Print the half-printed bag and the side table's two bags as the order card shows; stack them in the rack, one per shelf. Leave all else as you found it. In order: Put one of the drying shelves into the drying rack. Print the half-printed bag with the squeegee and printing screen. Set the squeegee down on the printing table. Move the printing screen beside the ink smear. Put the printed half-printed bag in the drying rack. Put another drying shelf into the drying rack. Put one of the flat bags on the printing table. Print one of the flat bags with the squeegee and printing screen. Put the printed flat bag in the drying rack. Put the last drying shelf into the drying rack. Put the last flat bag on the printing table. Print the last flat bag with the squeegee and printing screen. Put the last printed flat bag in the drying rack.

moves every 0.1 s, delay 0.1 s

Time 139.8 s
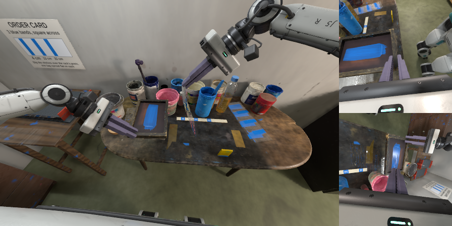C547 R513561346436577505423436506002e604517283 L465600318568574497497500400014e369536266 E506547

R489515501
R511517499
R529518497
R542519497
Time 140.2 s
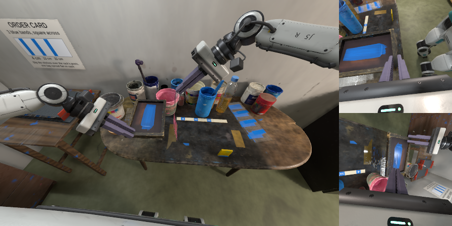C547 R512568346436577506424436506002e602519285 L463600318567574497497500400014e369536264 E506547

R545522497
R537529497499499498500e516511489
R527536497499499496500e510508492
R522540498499500494500
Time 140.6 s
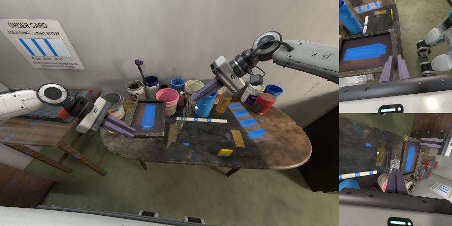C547 R529580345437577505423437506002e612525279 L463600318567574497497500400014e368536265 E506547

R522541499500500492500
R525541499500500491500
R528539498499500491500
R532536497499501491500
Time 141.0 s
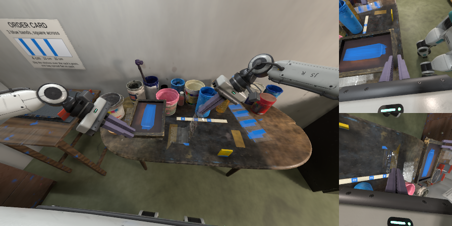C547 R541600344448585504415448506002e614531277 L463600318567574497497500400014e368536265 E506547

R536533497500501490500
R539531496500500490500e505500495
R540529497499500489500e503500497
R539528498499500489500e502503498 Le500497501
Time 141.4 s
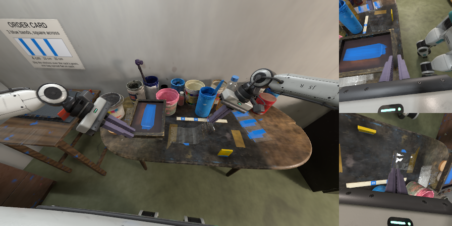C547 R556612343459591503409459507002e616532275 L463600318567574497497500400014e368536265 E506547

R538530497499500489500
R537532497499500488500
R536533497499500488500
R535534497500500487500
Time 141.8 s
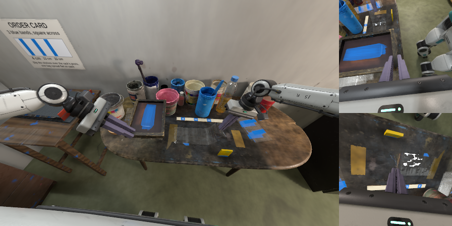C547 R573626341475597502403475508002e617534275 L463600318567574497497500400014e368536265 E506547

R533535497500500487500
R525532498499500486500
R517527499499500487500
R510519500500500492500
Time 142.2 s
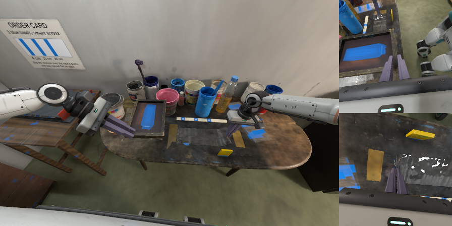C547 R585641340495600500400495508002e614538277 L463600318567574497497500400014e368536265 E506547

R504512499500500497500
R501507500
R500504500
hold
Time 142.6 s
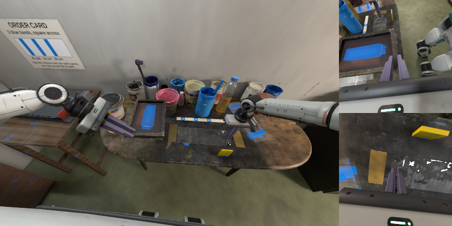C547 R587646340500600500400500508002e612541280 L463600318567574497497500400014e368536265 E506547

hold
R505501499500500500524
R510501499e503497497
R508501499
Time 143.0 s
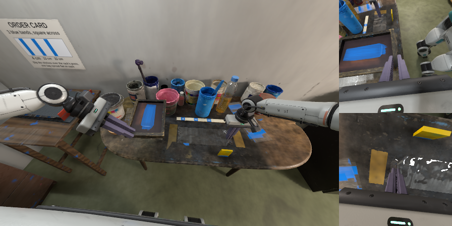C547 R589646340500600500400500508002e612541279 L463600318567574497497500400014e369536265 E506547

hold
hold
R500499500
R500490500
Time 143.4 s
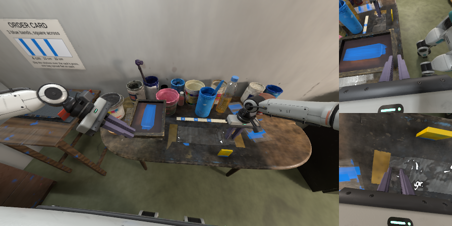C547 R590646340500600500400500508025e612540279 L463600318567574497497500400014e368536265 E506547

R499477500
R499464500
R499458498500500500509
R494458492502500500500
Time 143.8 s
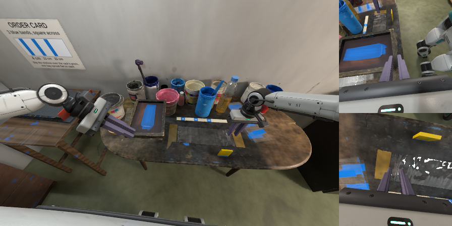C547 R590634339500600500400500508026e615535277 L463600318567574497497499400014e368536265 E506547

R489464483504500500525
R483476472507500500500e518482476
R478488465508500499540
R475493463509500500500
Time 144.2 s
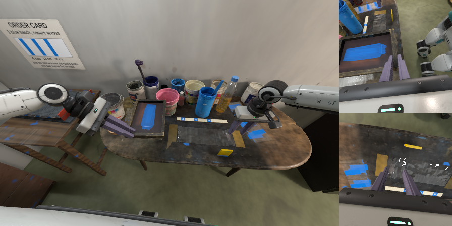C547 R584621330501600509400500508057e622526268 L463600318567574497497499400014e368536265 E506547

R475495463509500500513
R477502467508500500500
R480509474507500500500
R488515487504500500500
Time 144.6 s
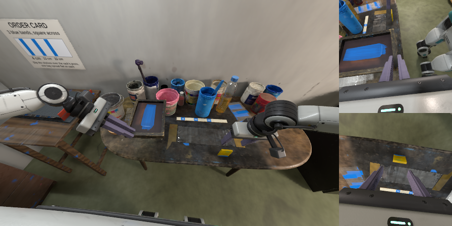C547 R573621314502597524400500508079e628526258 L463600318567574497497500400014e368536265 E506547

R495516499
R499510503
R500503501
hold
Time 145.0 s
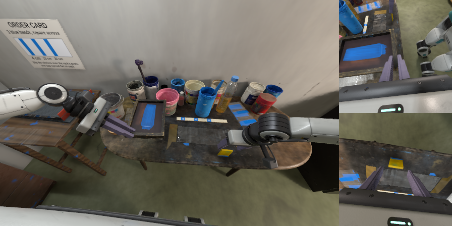C547 R571625314502597525400500508079e627528260 L463600318567574497497500400014e368536265 E506547

hold
R500512500 L512500500
R500523500501500500497 L526501500
R500527500e499518504 L538502499501501500500
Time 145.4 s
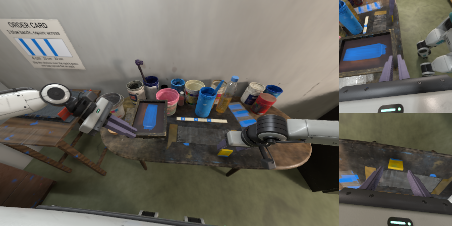C547 R571629314502597525400500508079e627529261 L467600318567574497497499400014e369536266 E506547

R500525500 L545501498
R500521500500500500494e498517502 L549501498501502499500
R501517500500499500460e498511502 L549501499e526497538
R501510500500500500460e499505501 L549502499e530496538
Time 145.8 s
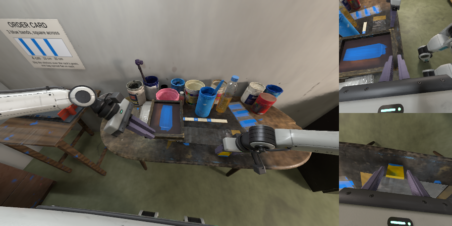C547 R571639314502597525400500508062e626536263 L487601317567574496494500400014e377536280 E506547

R500503500500500500460 L548505499501501499500e533498535
R500503499500500500490 L542517499
R500503499500500500490 L533528500
R500503499500500500490 L519539500
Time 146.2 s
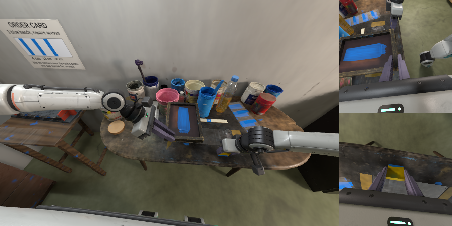C547 R571640314502596526400500508051e626537263 L507606316567574495493500400014e391535295 E506547

L506546500
L500547500500500500500
L499542501e508520502
L499532501
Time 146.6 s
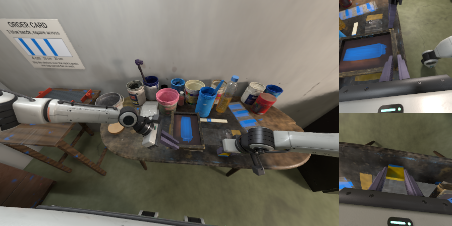C547 R572640314502596526400500508051e626538263 L511626316568574495493500400014e398545299 E506547

L499521500501500500500
L499510501
hold
hold
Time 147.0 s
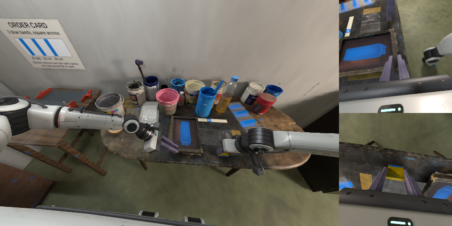C547 R572640314502596526400500508051e626538263 L510634316567574495493500400014e400551300 E506547

hold
hold
R500490499 L500510500
R500475499 L500519500
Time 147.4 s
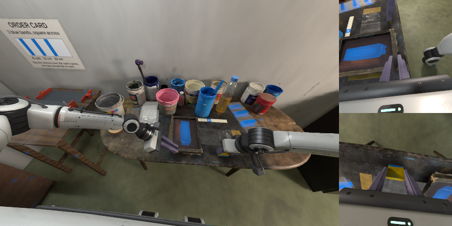C547 R571640314502597526400500508051e626538263 L510634316567574495493500400014e400550300 E506547

R499463501 L500518500
R496460501 L500512501
R484464504 L499507501
R472470508500501500500
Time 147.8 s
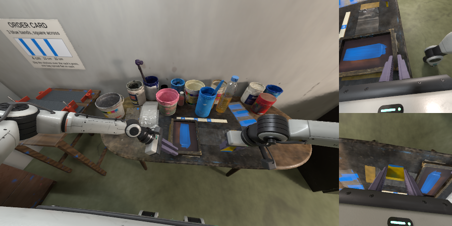C547 R570624315502596526400500508051e628532259 L510641316568573495493500400014e402555299 E506547

R461483511501501500500e477488533 L499501500
R454494512
R451499513501501500500
R451500513502501500500
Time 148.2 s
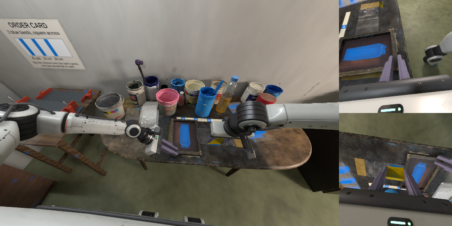C547 R552617320503596527400500509051e618527273 L510641316568573495493501400014e402556299 E506547

R451500513
R452501513502500501500
R456506512502501501500
R463511510e463507519
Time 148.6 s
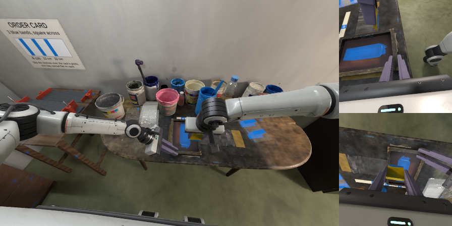C547 R530618325503596529401500510051e600529288 L510641316568574495493501400014e402555299 E506547

R479516506501500500500
R493520502
R500525501
R501528500
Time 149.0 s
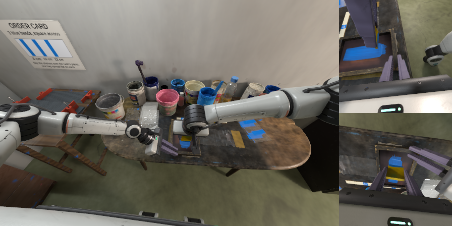C547 R522627328503595530401500511051e589534294 L510642316568574495493500400014e402556299 E506547

R500528500
R500525500
R500519500
R500512500
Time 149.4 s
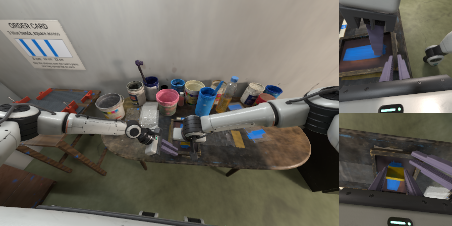C547 R523638328503595530401500511051e587541294 L510642316568574495493500400014e402556299 E506547

R501507500
hold
hold
R501506500
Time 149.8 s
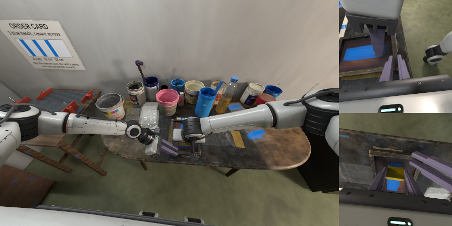C547 R522639328503595531401500511051e587543295 L510642316568574495493501400014e402556299 E506547

R501505501
R502505510
R503505520
R503504527
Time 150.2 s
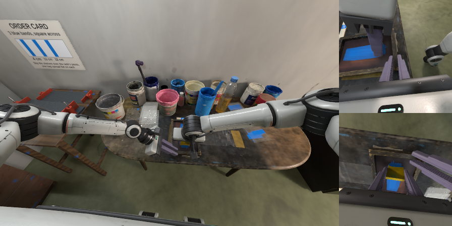C547 R523639331503595530401500511051e587542295 L510642317568574496493501400014e402556299 E506547

R503504524
R504504525
R504504525
R504504524
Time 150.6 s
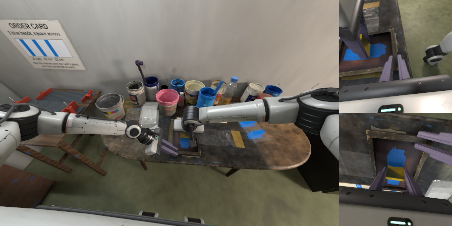C547 R524639342503595531401500511051e585543295 L510642316568574496493501400014e402556299 E506547

R504504524
R504505524
R503505524
R504505524
